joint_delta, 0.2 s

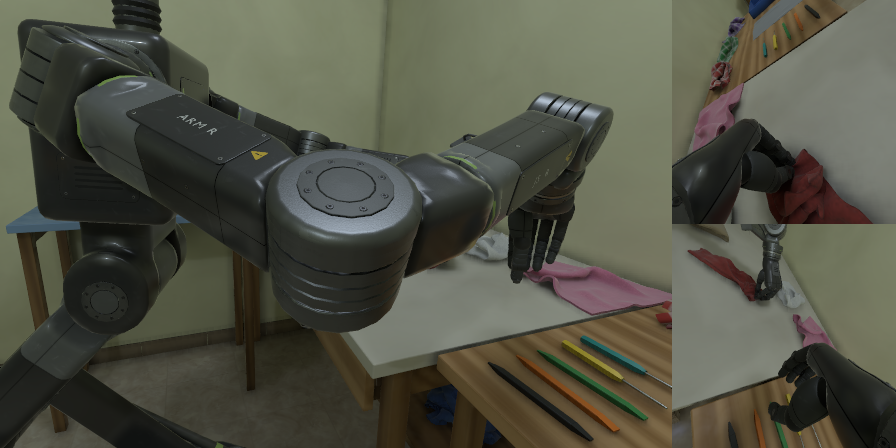R joints 69 40 -54 81 84 -72 -26, 570 -181 942, 0 0 -100, 53 85 0, 37, tips 15 21 124, 21 73 125, 4 73 125, -12 73 122, -28 75 109. L joints 71 32 -73 61 91 -60 -40, 602 178 820, -5 9 -99, -49 87 10, 0, tips 15 -39 124, 22 -49 125, 4 -48 125, -12 -47 122, -28 -49 110. Torso joints 281. Base. Camera 235 -663 1139, 13 96 -26, 99 -12 4

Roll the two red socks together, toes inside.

R500500500500500500500501t500500500i500500500m500499500r500499500l500500500 L498501500500499502502501t505467484i496519491m500509495r500499500l500500500 B500500500
